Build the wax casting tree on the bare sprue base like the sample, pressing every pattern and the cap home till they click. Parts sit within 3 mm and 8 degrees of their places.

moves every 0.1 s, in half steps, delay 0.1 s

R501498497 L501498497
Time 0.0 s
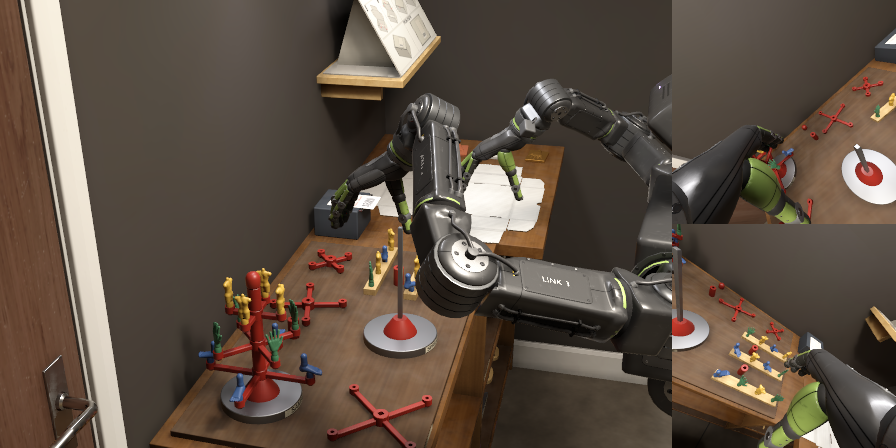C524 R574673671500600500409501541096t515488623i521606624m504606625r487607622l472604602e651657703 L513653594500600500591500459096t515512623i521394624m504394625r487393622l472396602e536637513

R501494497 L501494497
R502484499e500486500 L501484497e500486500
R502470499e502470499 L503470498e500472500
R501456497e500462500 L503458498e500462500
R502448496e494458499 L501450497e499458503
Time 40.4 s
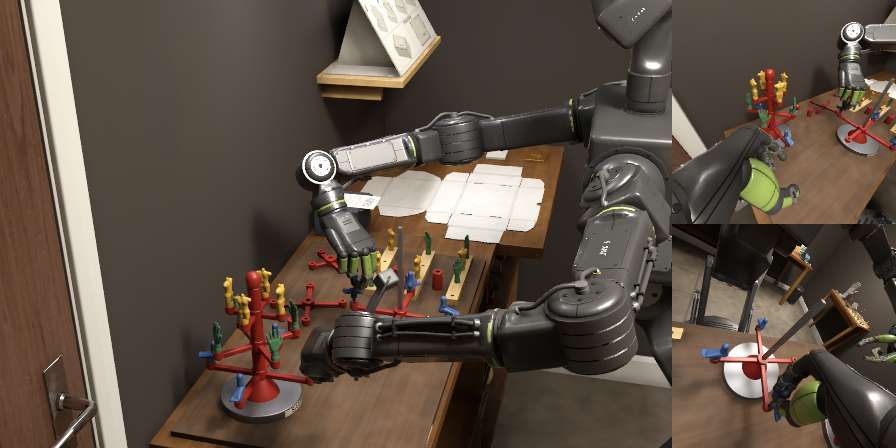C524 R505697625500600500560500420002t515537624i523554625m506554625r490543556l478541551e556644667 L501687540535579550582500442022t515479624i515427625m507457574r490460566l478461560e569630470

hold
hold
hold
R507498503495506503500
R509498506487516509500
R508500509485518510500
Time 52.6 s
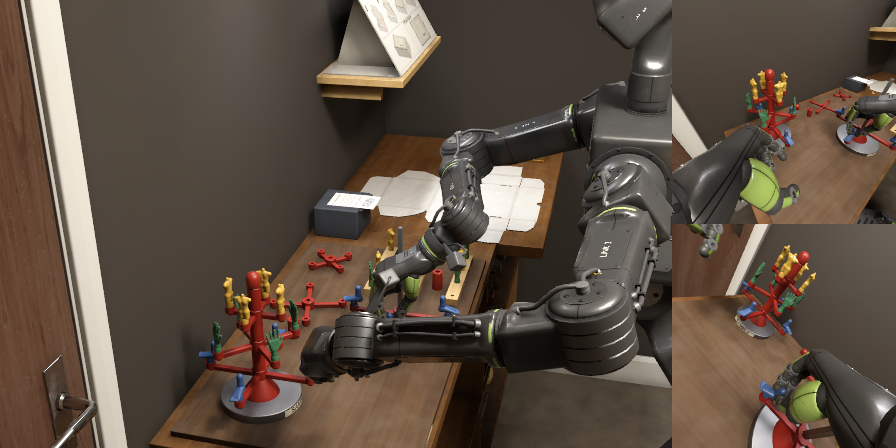C524 R519702600490599504401489504000t516539624i524556625m507552625r490543556l478542551e561655673 L501687540535579550582500442022t515479624i515427625m507457574r490460566l478461560e569630470

R504522499m499493497
R504526499t501520492i497490496m499492496
R506530501
R501498502500500500500
R501498502501500497500
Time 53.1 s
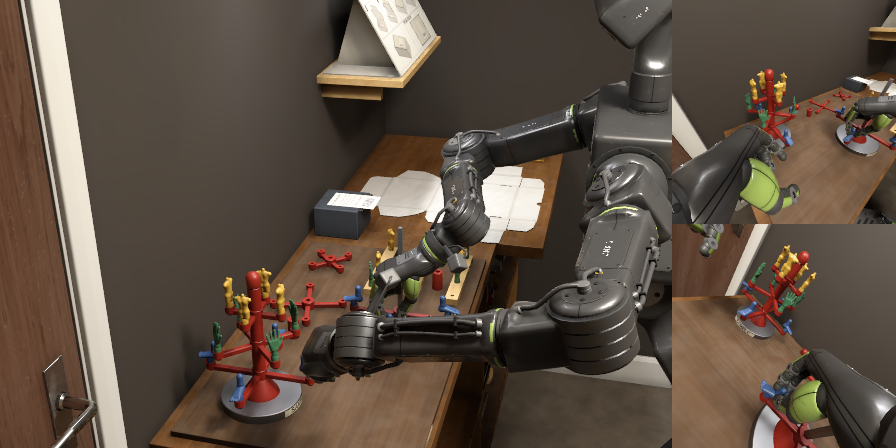C524 R519702600489599504401489504000t516540624i524557626m506552625r490543556l478542551e562655672 L501687540535579550582500442022t515479624i515427625m507457574r490460566l478461560e569630470

hold
hold
hold
hold
R504500502499500498500t501515494i498491497m500494497
Rt500505498i499497499m500498499
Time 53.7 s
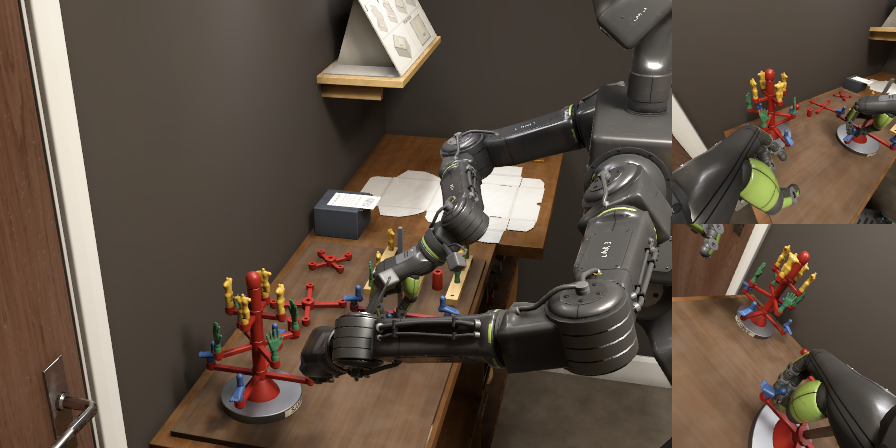C524 R519702599490599504401490504000t516540624i524557626m506551625r490543556l478542551e562655673 L501687539535579550582500442022t515479624i515427625m507457574r490460566l478461560e569630470

R503498501t500499500i500501500m500501500
Rt500497500i500503500m500503500
Rt500495500i500505500m500505500
R503496501t499482500i500516499m500521500r500498504l501498502
R503494501t499480500i500518499m500524499r500499503l501497503
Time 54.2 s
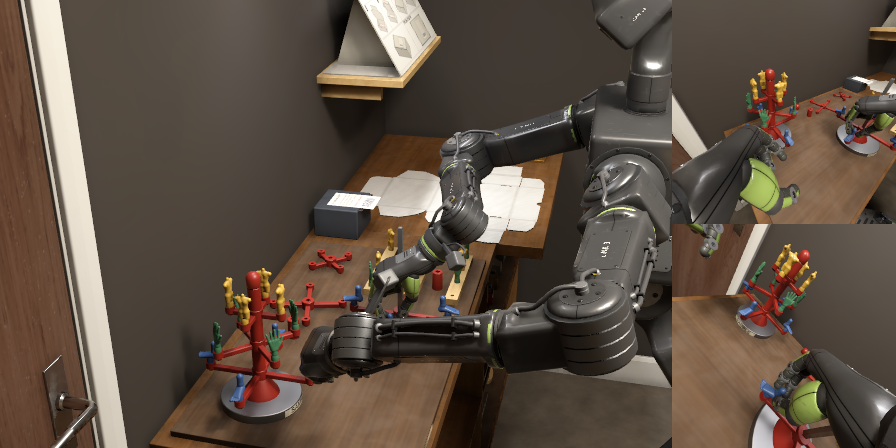C524 R519702600491599504401490504006t517537624i524561626m506554624r490543556l478542551e562655673 L501687540535579550582500442022t515479624i515427625m507457574r490460566l478461560e569630470

R503490501t499485500i500511500m500520500r500498507l500498505
R501474502t499494500m500507500r500500504
R498454504m500500501r500500504l500500503
R483432514494502499500r500500502
R462420526486504497500r500500502l501500502e497460527
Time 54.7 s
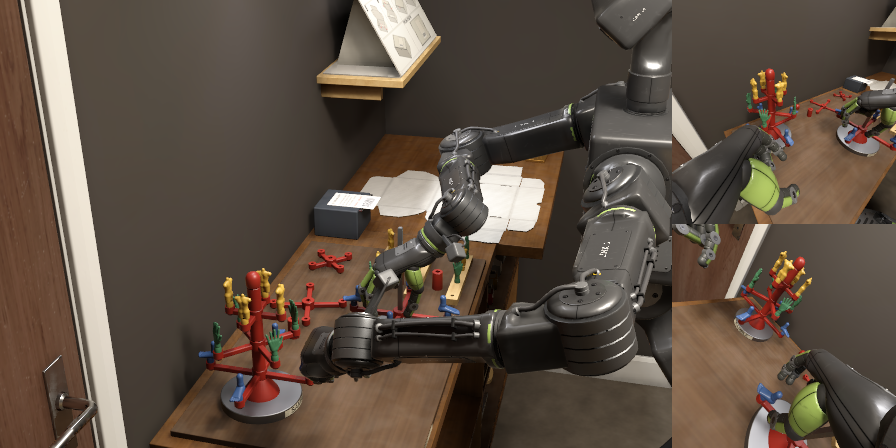C524 R519697600490599503401490504045t515517624i524577626m506578625r490541563l478539557e561653673 L501687539535579550582500442022t515479624i515427625m507457574r490460566l478461560e569630470

R432440542478506496500e506470537
R407474555473508497500r500499501l500500502e517492542
R398504560471508496500r500499501l500500501
R398524560471508496500r500499501
R404542559470508499500
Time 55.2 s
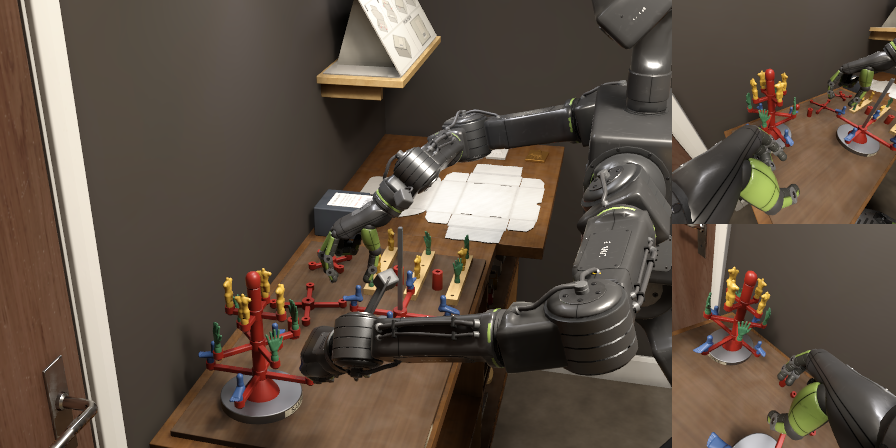C524 R499686610494598483401496512044t515517624i524576626m506576625r490540565l478539559e563648683 L501687540535579550582500442022t515479624i515427625m507457574r490460566l478461560e569630470

R413556553471508500500
R427574546476508500500e507534485
R443586534478508500500e504536478
R470578520485506503500
R491562508492502503500
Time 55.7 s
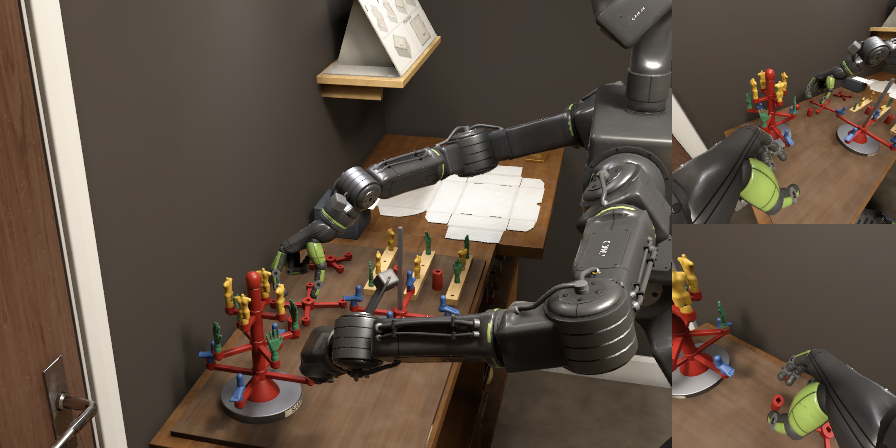C524 R476702622494591460402502519044t515517624i524576626m506576625r490540566l479539559e566657681 L501687539535579550582500442022t515479624i515427625m507457574r490460566l478461560e569630470

R500532500
R504508499500500500500
hold
hold
R503516501501502502500t500506500i500493500m500494500
